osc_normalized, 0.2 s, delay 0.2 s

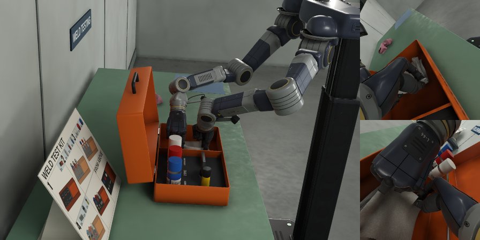R 525 177 36, 0 0 -100, 0 100 0, 0, tips 15 38 125, 22 51 125, 6 50 126, -10 43 56, -22 42 51. L 425 174 35, 0 0 -100, 0 100 0, 0, tips 13 -35 125, 19 -50 125, 7 -49 126, -10 -42 56, -22 -42 51. Base. Camera 573 1751 837, -2 -92 -40, -100 0 7

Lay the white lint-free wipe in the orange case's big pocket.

[0.000, 0.045, -0.007, 0.000, 0.000, 0.000, 0.99, 0.000, 0.000, 0.000, 0.000, 0.000, 0.000, 0.000, 0.000, 0.000, 0.000, 0.000, 0.000, 0.000, 0.000, 0.000, 0.003, 0.041, -0.013, 0.000, 0.000, 0.000, 1.00, 0.000, 0.000, 0.000, 0.000, 0.000, 0.000, 0.000, 0.000, 0.000, 0.000, 0.000, 0.000, 0.000, 0.000, 0.000, 0.000, 0.000, 0.000]
